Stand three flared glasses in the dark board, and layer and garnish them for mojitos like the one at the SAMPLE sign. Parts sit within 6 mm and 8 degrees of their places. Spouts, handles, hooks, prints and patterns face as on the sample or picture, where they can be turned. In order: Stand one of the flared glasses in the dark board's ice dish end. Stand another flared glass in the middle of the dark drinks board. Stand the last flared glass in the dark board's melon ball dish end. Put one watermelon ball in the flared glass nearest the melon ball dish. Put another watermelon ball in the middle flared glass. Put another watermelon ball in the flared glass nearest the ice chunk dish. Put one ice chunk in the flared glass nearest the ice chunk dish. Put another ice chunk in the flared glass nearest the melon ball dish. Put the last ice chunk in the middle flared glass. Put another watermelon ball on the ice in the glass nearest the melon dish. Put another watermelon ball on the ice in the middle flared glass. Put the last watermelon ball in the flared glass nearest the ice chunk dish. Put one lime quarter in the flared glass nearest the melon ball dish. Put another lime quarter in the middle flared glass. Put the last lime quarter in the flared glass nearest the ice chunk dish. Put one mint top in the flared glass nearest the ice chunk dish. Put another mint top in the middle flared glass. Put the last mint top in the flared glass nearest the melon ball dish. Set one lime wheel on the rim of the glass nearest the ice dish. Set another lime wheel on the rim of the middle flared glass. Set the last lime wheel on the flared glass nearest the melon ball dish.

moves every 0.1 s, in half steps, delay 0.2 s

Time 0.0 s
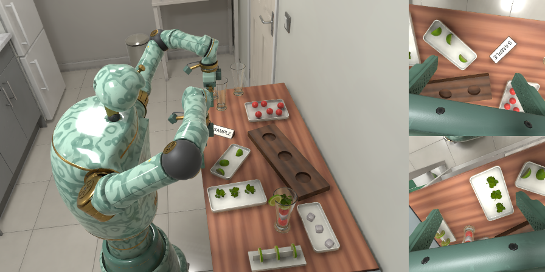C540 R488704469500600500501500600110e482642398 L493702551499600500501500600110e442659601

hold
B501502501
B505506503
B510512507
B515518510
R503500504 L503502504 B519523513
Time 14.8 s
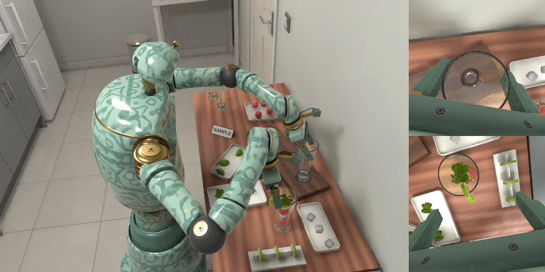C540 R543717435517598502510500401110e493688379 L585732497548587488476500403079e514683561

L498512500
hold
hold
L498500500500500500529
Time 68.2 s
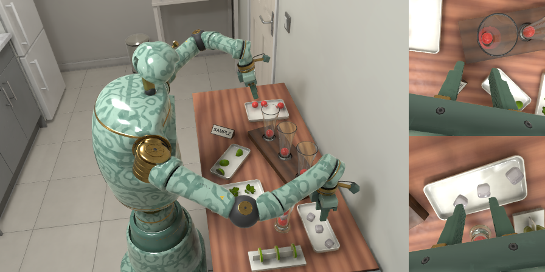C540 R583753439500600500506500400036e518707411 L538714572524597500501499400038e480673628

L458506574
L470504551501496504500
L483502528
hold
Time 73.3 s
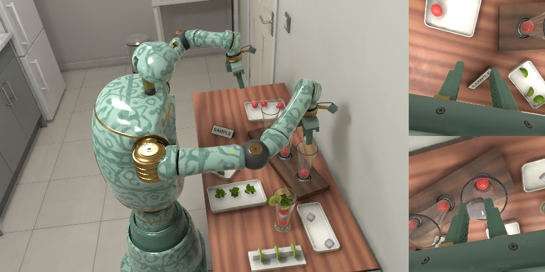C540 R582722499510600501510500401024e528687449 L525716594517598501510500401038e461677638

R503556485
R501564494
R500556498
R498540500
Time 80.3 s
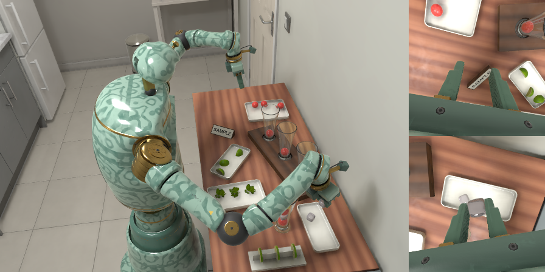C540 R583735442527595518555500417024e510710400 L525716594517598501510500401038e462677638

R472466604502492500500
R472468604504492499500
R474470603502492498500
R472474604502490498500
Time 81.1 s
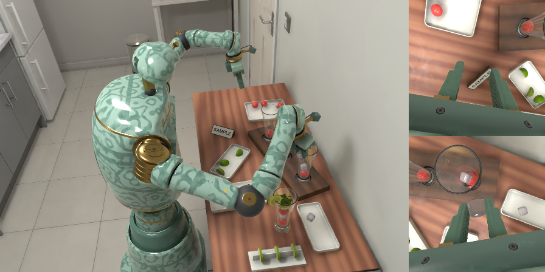C540 R573722485527594523565500424024e522703420 L526716594517598501510500401038e461677638

R473480606502492498500e516482578
R473482606502492498500e513484581
R473484608504492497500
R473486608504492497500
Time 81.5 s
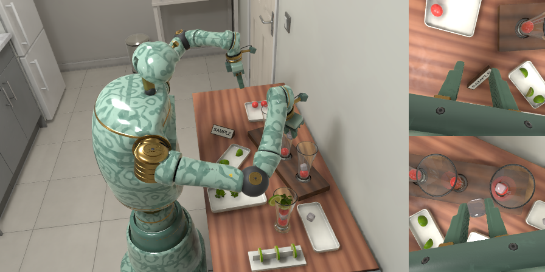C540 R567718508527593525569500428024e526700436 L525716594517598501510500401038e461677638

R475488607504492497500
R475492607502492500500
R475496607502492500500
R475500607504492497500
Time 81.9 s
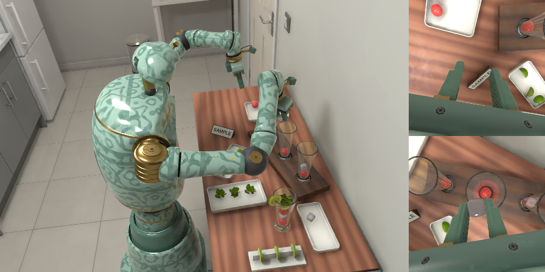C540 R562715531526592528573500432024e527696454 L526716594517598501510500401038e462677638

R479510604504494497500
R483522595504496497500
R492530569
R498534541502498498500
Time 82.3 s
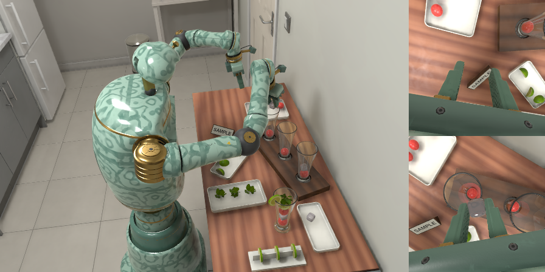C540 R557716553525592530577500436024e522693474 L525716594517598501510500401038e462677638

R502522518
hold
hold
hold
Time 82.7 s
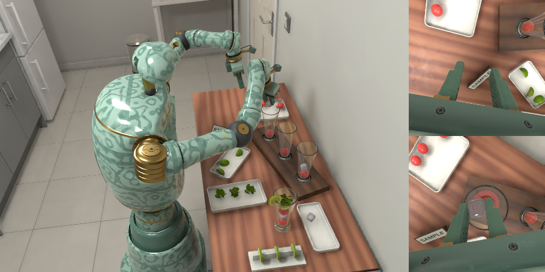C540 R556722564525592531578500437024e518694483 L526716594517598501510500401038e462677638

R500500498
R502502498
R506514491
R513528485
R512546487
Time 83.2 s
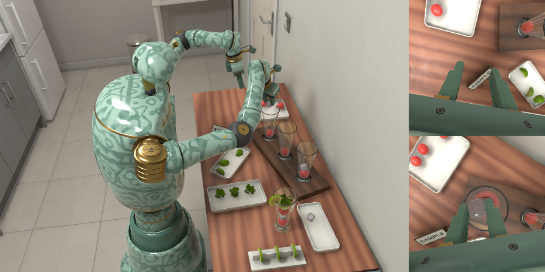C540 R556722564526591531578500437024e518694482 L525716594517598501510500401038e461677638

R505554495
R498550500
R498536500
R500518500
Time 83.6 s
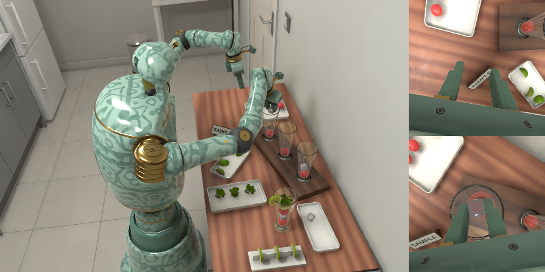C540 R558731562526592531578500437024e518700480 L526716594517598501510500401038e461677638

R500506498
hold
hold
R498498500500500500505
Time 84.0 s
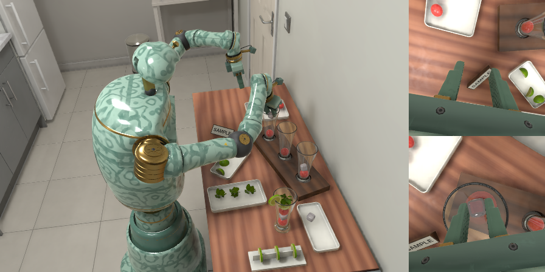C540 R558736562526591531578500437024e518703480 L526716594517598501510500401038e461677638

hold
hold
hold
hold
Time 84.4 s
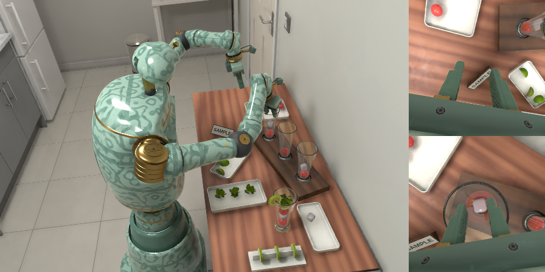C540 R558736562526592531578500437029e518703480 L525716594517598501510500401038e461677638

R500474498
R500448498
R497422496
R496410489500504502500
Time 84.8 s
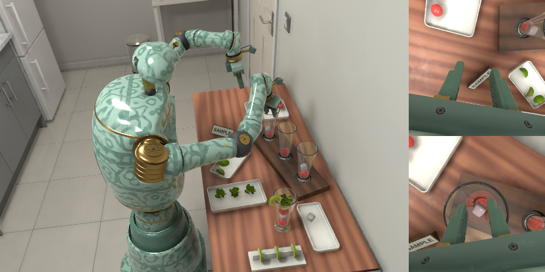C540 R558734562526592531578500437029e518702480 L526716594517598501510500401038e461677638

R490418459497510505500
R487440427493518506500
R488466402489526508500
R488488394488532513500
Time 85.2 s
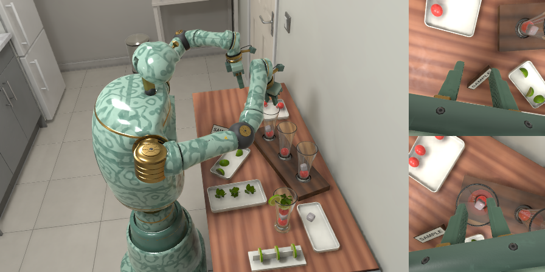C540 R557718558525592530576501434029e520693479 L525716594517598501510499401038e461677638

R492502391489536515500
R496508393489536515500
R501514394491536516500
R503518395491536516500
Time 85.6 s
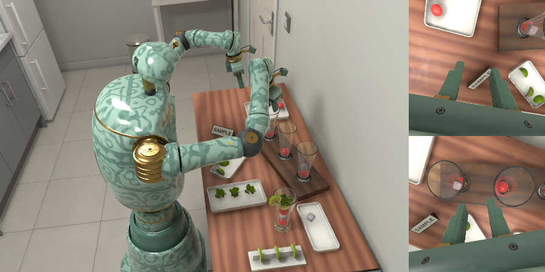C540 R555713538524595519560500420029e526689464 L525716594517598501510499401038e461677638

R507520394491536518500
R509522396491536518500
R512526400493536518500
R514526401495536517500
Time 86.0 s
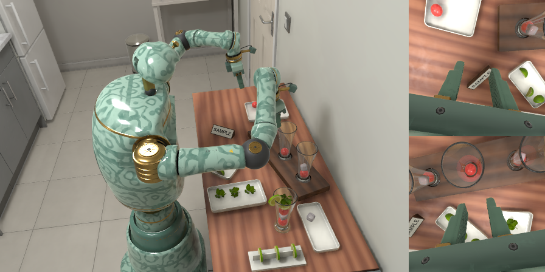C540 R556716516518598508537501407029e528686447 L525716594517598501510499401038e461677638

R519528402497536517500
R521528404497536517500
R524530407497536517500e487516446
R527530411499536516500
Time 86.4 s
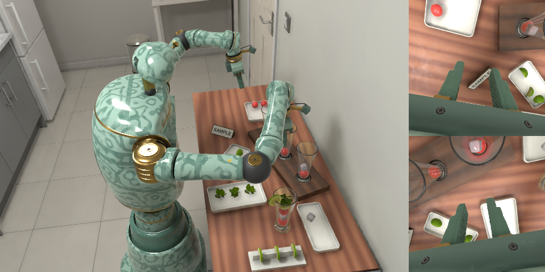C540 R559721495507600502512501401029e527685431 L525716594517598501510499401038e461677638

R531532414501534516500
R533534414504534518500
R536536417503534516500
R537538421503534516500
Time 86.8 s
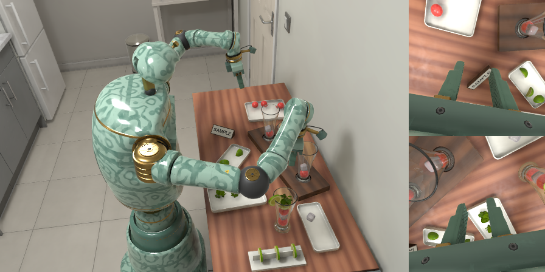C540 R565728476495600501486501401029e524688421 L525716594517598501510499401038e461677638

R540542424505536515500
R542546428505534513500
R545554433504530511500
R545558442506526509500
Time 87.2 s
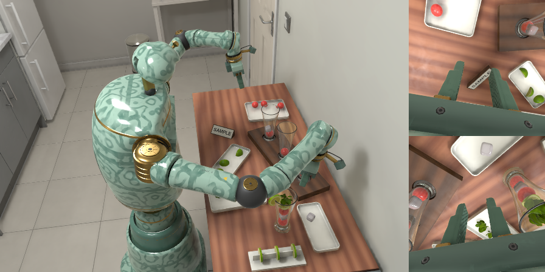C540 R573736459484598507461500408029e522692416 L525716594517598501510500401038e461677638

R531558461503516504500
R516548480500508500500
R505528493
hold
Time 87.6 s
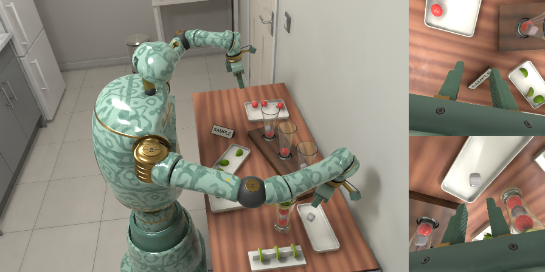C540 R581748447478596514445500417029e523697420 L526716594517598501510500401038e461677638

R500500502500500500500
hold
hold
R497512505500494498508
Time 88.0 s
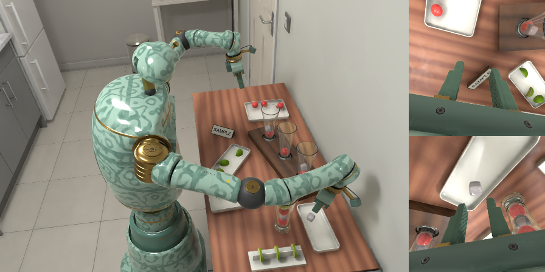C540 R582752446478597514444500417029e524699421 L525716594517598501510500401038e461677638

R496528509500488498500
R492544512500480500500
R490554512500476500500
R486558511500480500500
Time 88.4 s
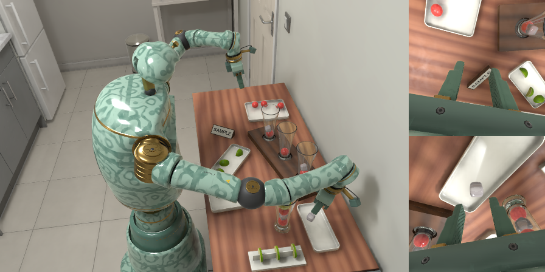C540 R581755447478597513447500415037e524700422 L525716594517598501510500401038e461677638

R486556509500490500500
R487546507
R491534504
R494518501
